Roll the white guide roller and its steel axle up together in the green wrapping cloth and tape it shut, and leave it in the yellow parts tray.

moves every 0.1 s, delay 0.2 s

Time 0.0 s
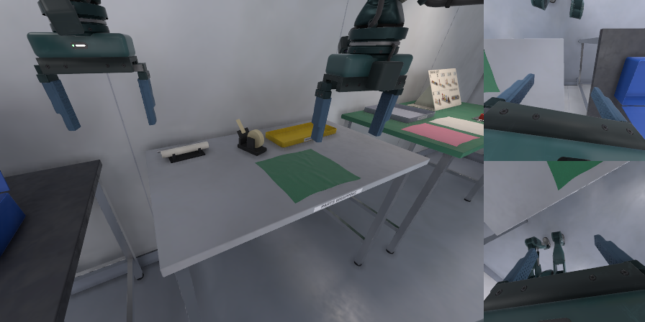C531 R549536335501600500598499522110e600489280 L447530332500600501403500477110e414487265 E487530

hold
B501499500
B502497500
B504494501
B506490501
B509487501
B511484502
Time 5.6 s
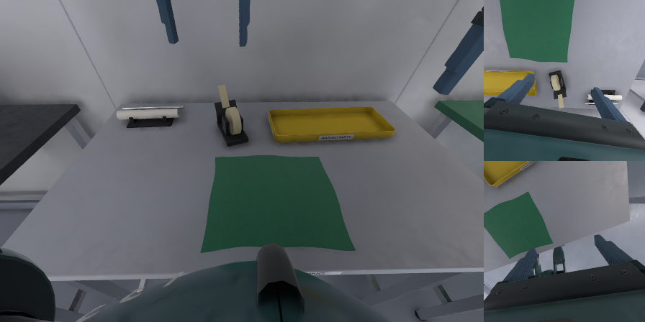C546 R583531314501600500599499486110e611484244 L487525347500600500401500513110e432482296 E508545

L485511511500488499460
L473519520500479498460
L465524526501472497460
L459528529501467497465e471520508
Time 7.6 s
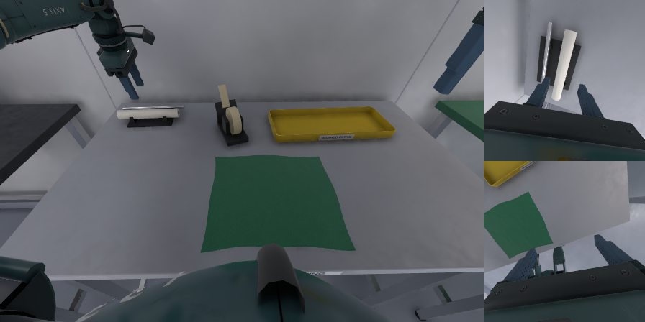C546 R583531314501600500599499486110e611484244 L422569394498598519508519402054e409516310 E508545

hold
L501502500
L500512503
L501525506
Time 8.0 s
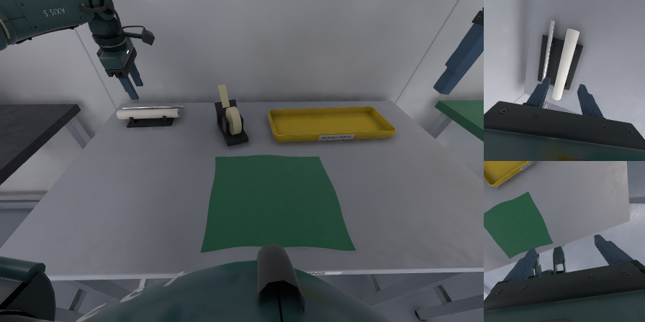C546 R583531314501600500599499486110e611484244 L422569394498598519508519402054e409516310 E508545

L501535508501501500500
L501538508
L500534507501501500500
L501528506
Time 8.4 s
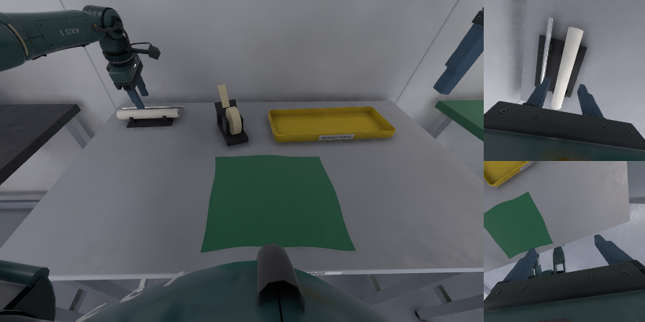C546 R583531314501600500599499486110e611484244 L422582397499598520508520402054e410522312 E508545

L500522505
L500517504
L500509502
hold
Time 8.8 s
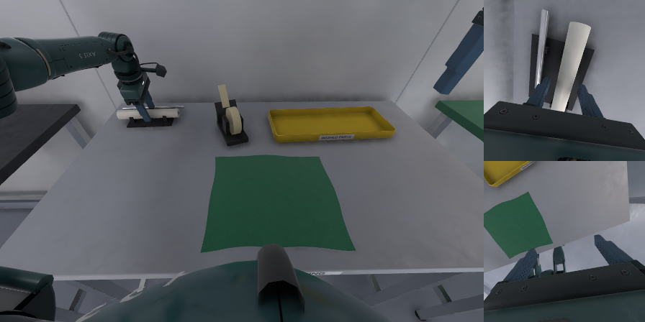C546 R583531314501600500599499486110e611484244 L422593399499598520507520402054e412528314 E508545

L500499500
hold
L500500500500500500460
L500500500500500500460
L500500500500500500460
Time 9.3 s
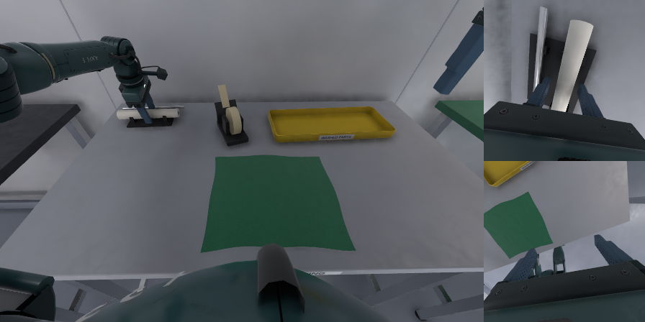C546 R583531314501600500599499486110e611484244 L422593399499598520507520402054e412528314 E508545

L500500500500500500460
L500500500500500500466
hold
L500498500
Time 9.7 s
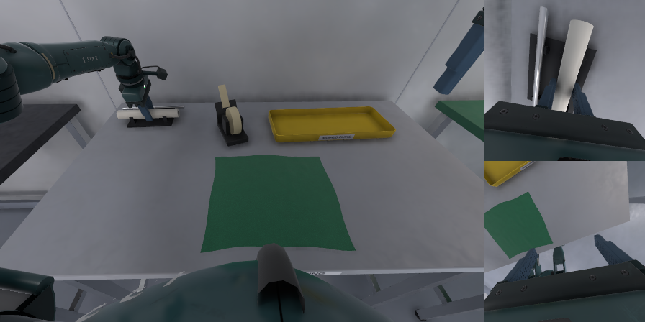C546 R583531314501600500599499486110e611484244 L422593399499598520507520402031e412528314 E508545

L500487500
L502475498
L510469485500501500500
L520472469498501501500
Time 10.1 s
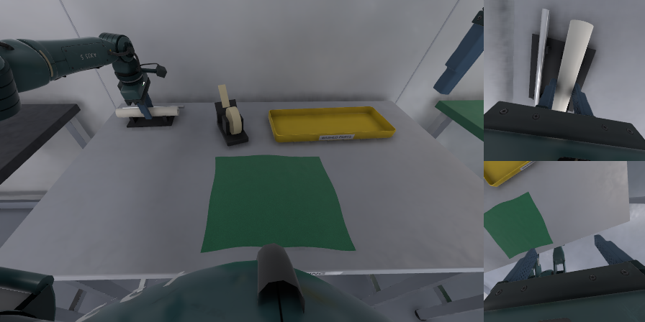C546 R583531314501600500599499486110e611484244 L422588399499598520507520402030e412526314 E508545

L528482455497501500500
L535493447496501500500
L538499444496501500500
L540500444496501500500
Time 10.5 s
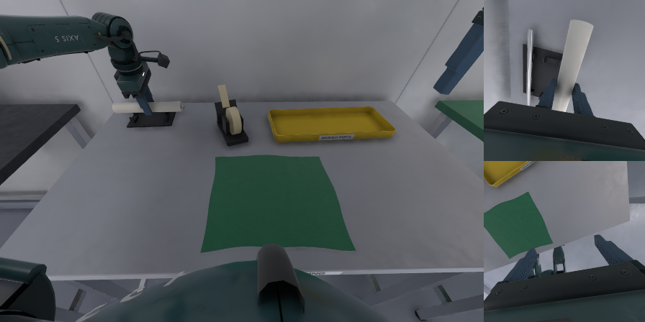C546 R583531314501600499599499486110e611484244 L433580382499598518505518402030e402517305 E508545

L542500447496501500500
L545501450496501500500
L548501453496501500500
L551502454496501500500
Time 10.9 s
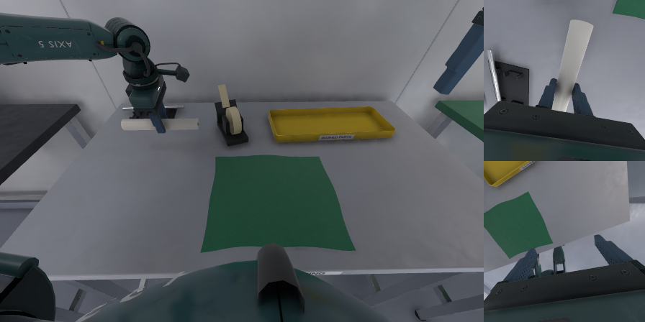C546 R583531314501600499599499486110e611484244 L451580360499599513504513401030e399513301 E508545

L553503457
L554503460497500499500
L556503461496501499500e537489516
L557503463e543488516
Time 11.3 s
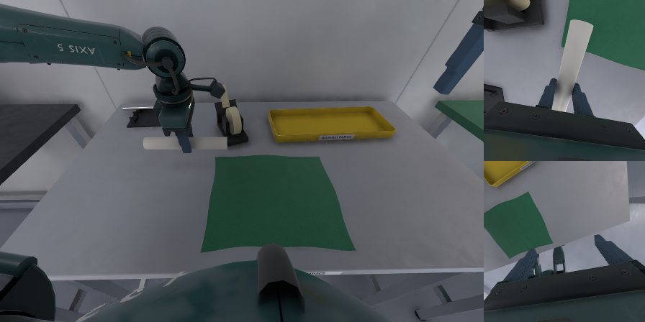C546 R583531314501600500599499486110e611484244 L474581341499600509503509400030e408509306 E508545

L557503463497501500500e547490515
L557503463497501500500e550494513
L557503464497501499500e552496510
L555504465497501499500
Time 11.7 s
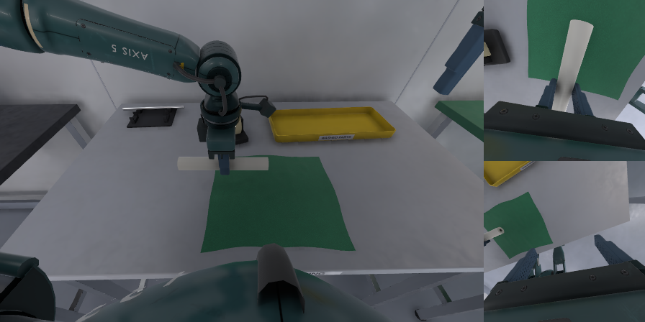C546 R583531314501600500599499486110e611484244 L498583325499600504501504400030e428505313 E508545

L546511470
L536519477498500499500
L520525489499500499500
L507527496
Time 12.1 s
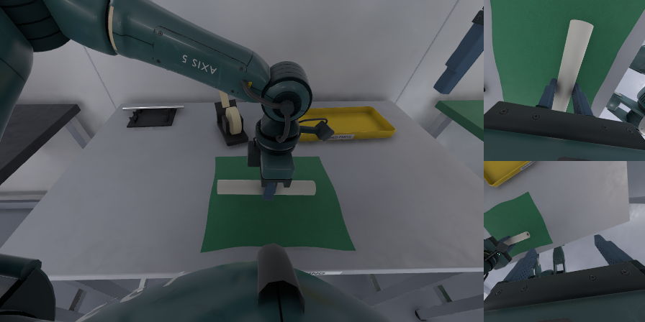C546 R583531314501600500599499486110e611484244 L518588312499600501501501400030e448506315 E508545

L500522500
L499515501
L500508500
hold
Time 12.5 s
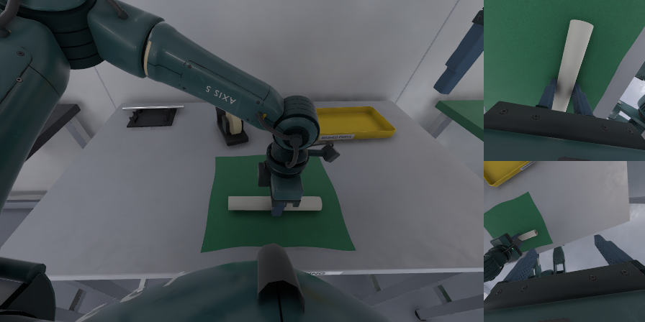C546 R583531314501600500599499486110e611484244 L520597311500600500501500400030e452511317 E508545

L499503500
hold
L500500500
hold
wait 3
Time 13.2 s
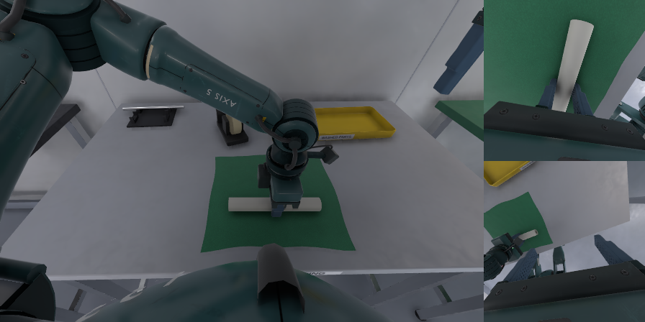C546 R583531314501600500599499486110e611484244 L520597311500600500501500400030e452511317 E508545

hold
hold
hold
L500500500500500500510
L500500500500500500509
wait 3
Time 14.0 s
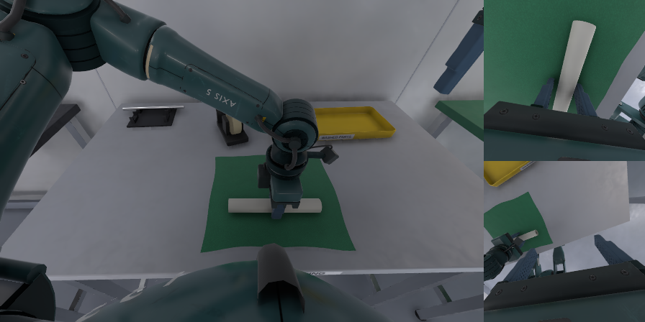C546 R583531314501600500599499486110e611484244 L520597311500600500501500400039e452511317 E508545

L500493500
L499482501
L489474510501500500500
L475471524503500501500
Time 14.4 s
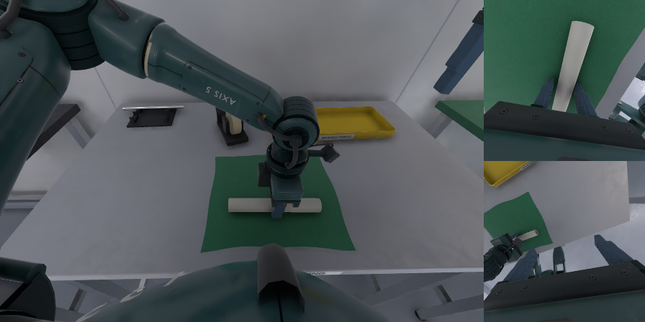C546 R583531314501600500599499486110e611484244 L520593311500600500500500400039e451509317 E508545

L462474536505499501500
L455482542507499500500
L452487546507499500500
L452488547507499500500e459498489
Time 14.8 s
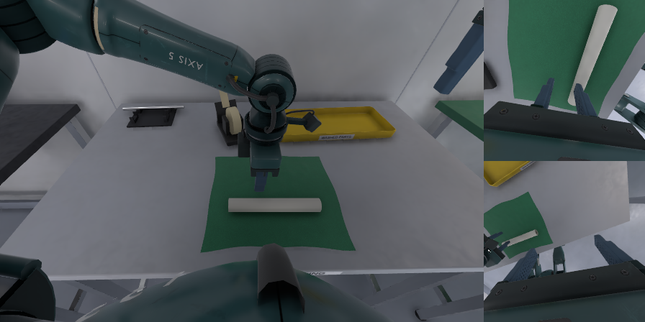C546 R583531314500600500599499486110e611484244 L505583325500600508501508400039e434505314 E508545

L451489547507499501500
L451488547507499501500
L451490547507499501500
L451491548507499501500
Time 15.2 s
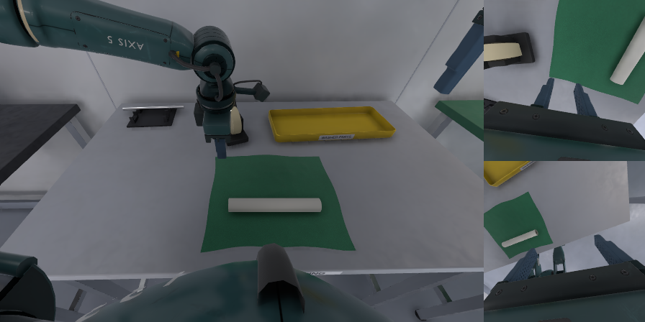C546 R583531314500600500599499486110e611484244 L484578345499598518503518402039e417505309 E508545

L452493547507499500500e476507490
L452495547507499500500e480507491
L452497547507499500500e483510494
L451499547506499501500e487512497
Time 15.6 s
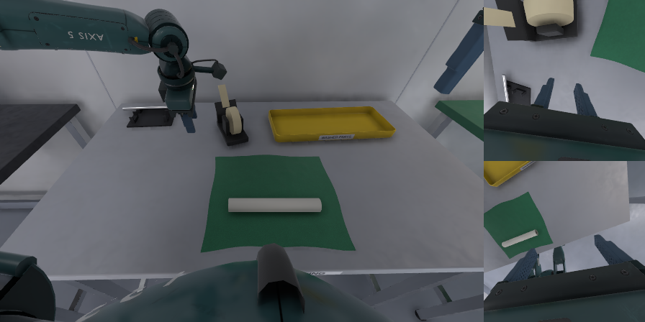C546 R583531314501600500599499486110e611484244 L463575366499596527504527404039e406509305 E508545

L451500547506499501500e491512499
L452500547506499500500e495512501
L452500547507499500500
L452501547507499500500
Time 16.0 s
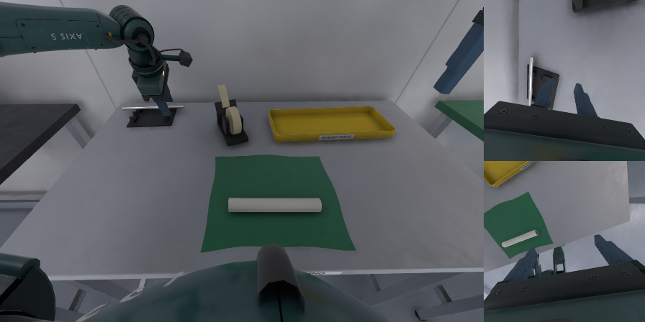C546 R583531314501600500599499486110e611484244 L442574386498593535505536407039e402514304 E508545

L457501542506499500500
L467500533504500500500
L480499521503500500500
L493500509
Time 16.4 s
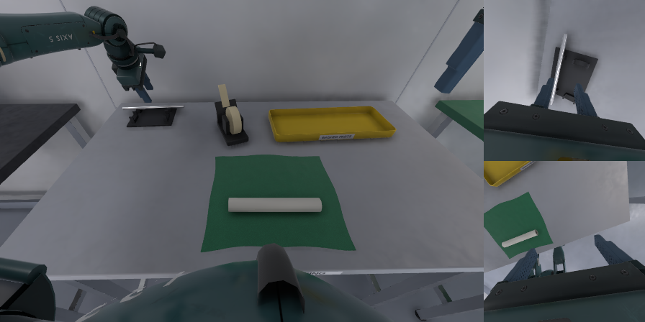C546 R583530314501600500599499486110e611484244 L423575403497590543506543410039e404520308 E508545

hold
hold
hold
hold
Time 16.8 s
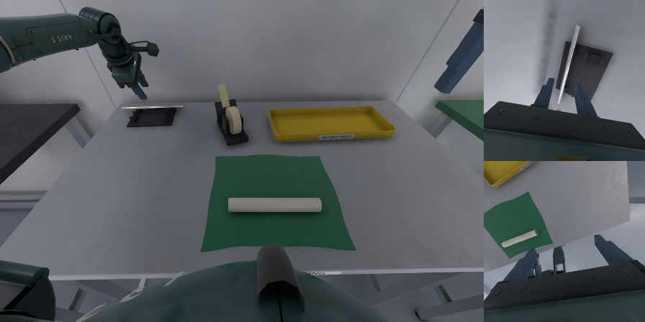C546 R583530314501600500599499486110e611484244 L421575406497590544506544410039e404521309 E508545

L500509504500500500489
L500520508
L500529511
L500531512
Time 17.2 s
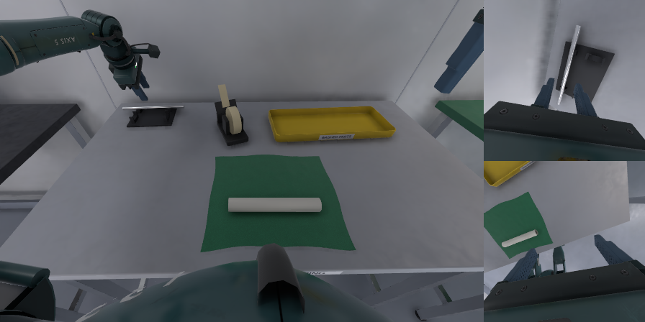C546 R583530314501600500599499486110e611484244 L421579407497590544506544410030e406523310 E508545

L500527511
L500522510
L499517508
L500513506
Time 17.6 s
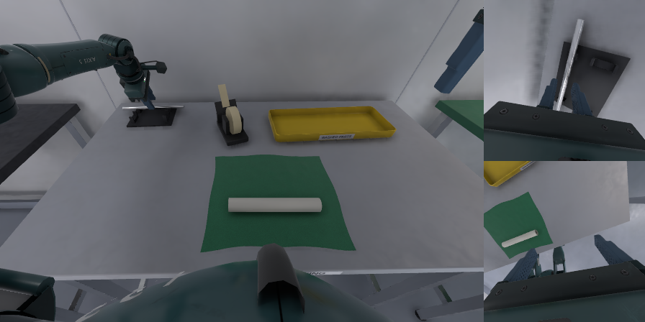C546 R583530314501600500599499486110e611484244 L421590412497590544506544410028e411531314 E508545

L500507504
hold
hold
hold
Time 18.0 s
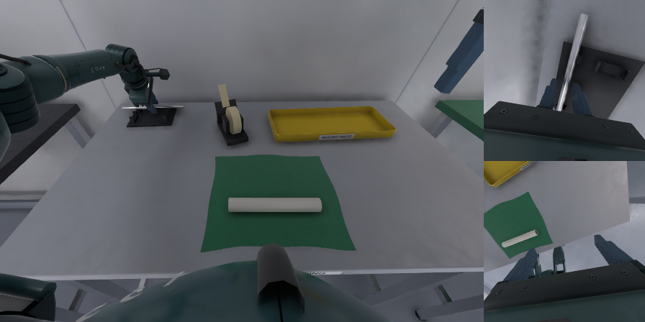C546 R583530314501600500599499486110e611484244 L421594414497590544506544410028e414533316 E508545

L499500499500500500472
hold
L500500500
hold
hold
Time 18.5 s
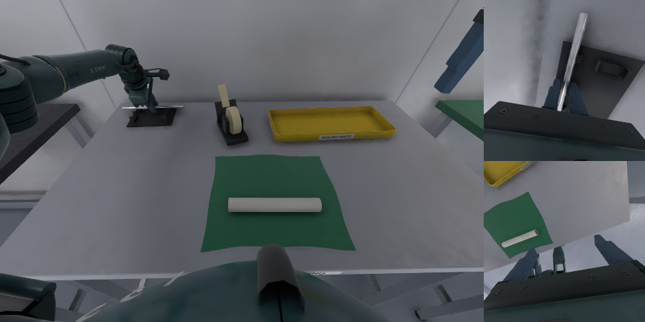C546 R583530314501600500599499486110e611484244 L420594413497590544506544410012e413533316 E508545

hold
L500493500
L500480500
L505470491
L513468474498500500500e479469485
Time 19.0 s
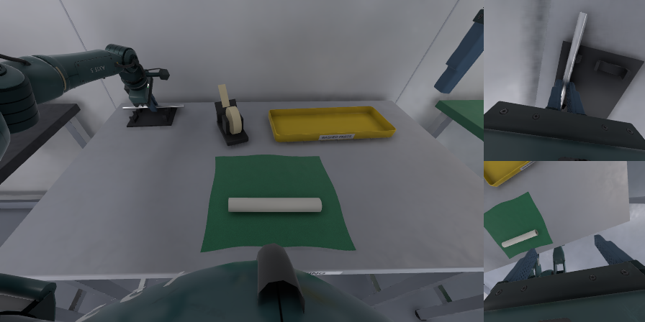C546 R583530314501600499599499486110e611484244 L421592413497590544506544410011e413532315 E508545

L521475458496500500500
L527487446494501500500
L530496439493501500500
L531498437493501500500
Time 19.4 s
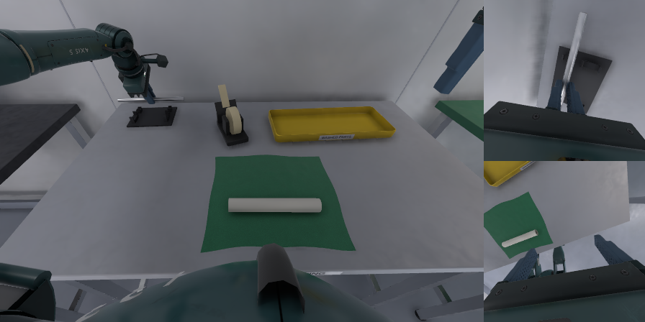C546 R583531314501600500599499486110e611484244 L427581401497591541506541409011e402520307 E508545

L533498438493501500500
L535498440493501500500
L538499442493501500500e497488492
L542500443493501500500e504488498
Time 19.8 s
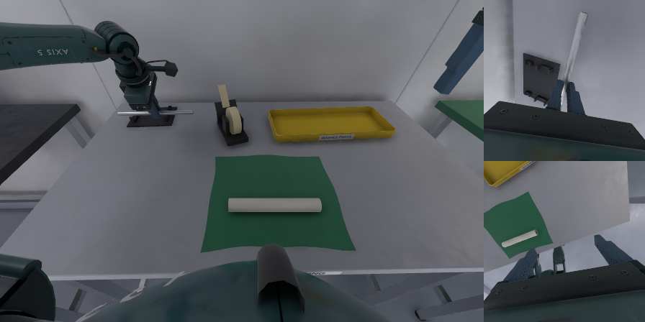C546 R583531314501600499599499486110e611484244 L441580375498595532504532405011e395515299 E508545

L545501446493501500500e511488504
L547502448494501500500e517487508
L549502451494501499500e524487512
L552503453494501499500e531487516
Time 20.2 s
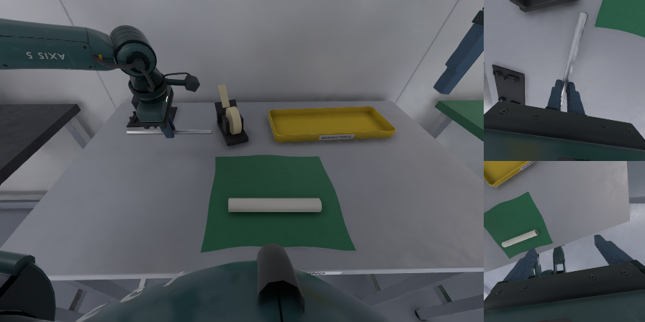C546 R583531314501600499599499486110e611484244 L459580351498597523503523403011e399510300 E508545

L554504456493501500500e539488519
L556504457493501500500e545490520
L556504458494501499500e548492518
L556504458494501499500e552493516
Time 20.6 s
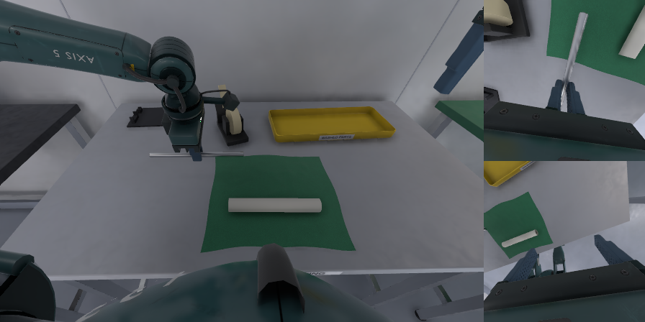C546 R583531314501600500599499486110e611484244 L481582332498599514502514401011e415505308 E508545

L556505458494501499500
L556504458494501499500
L550508462495501499500
L543515468496501499500
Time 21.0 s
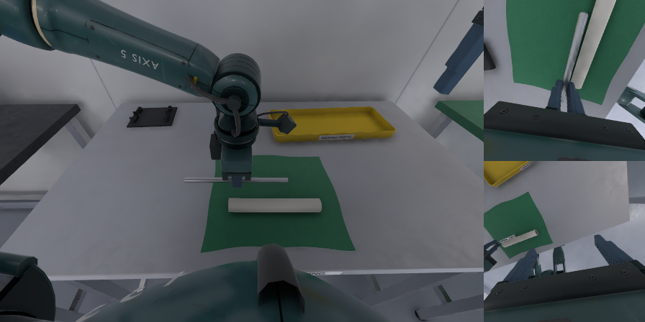C546 R583531314501600500599499486110e611484244 L505584314499600506501506400011e438503313 E508545

L529523479497500499500
L514527491e522511503
L503526498
L500519501
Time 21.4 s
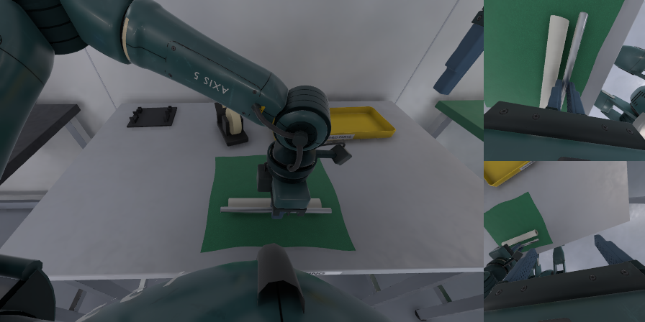C546 R583531314501600500599499486110e611484244 L520591302500600500500500400011e453507316 E508545

L500512500
hold
hold
hold
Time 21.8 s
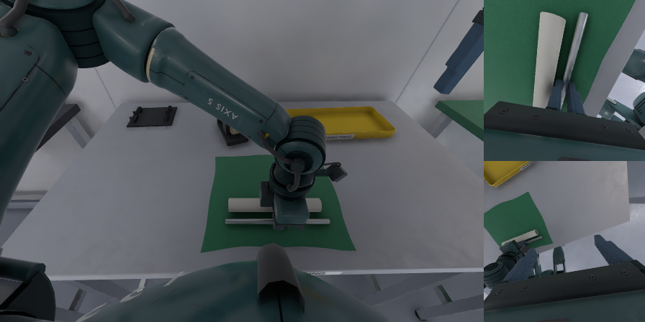C546 R583531314501600500599499486110e611484244 L521598302500600500500500400011e455510316 E508545

L500500500
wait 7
L500500500500500500515
hold
hold
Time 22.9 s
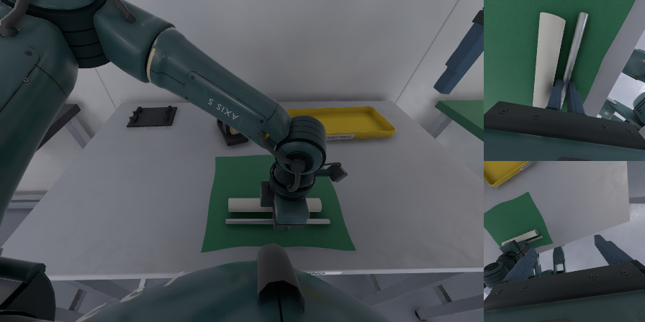C546 R583531314501600500599499486110e611484244 L521598302500600500500500400015e455509316 E508545

hold
L500497500
L499486500
L492477497
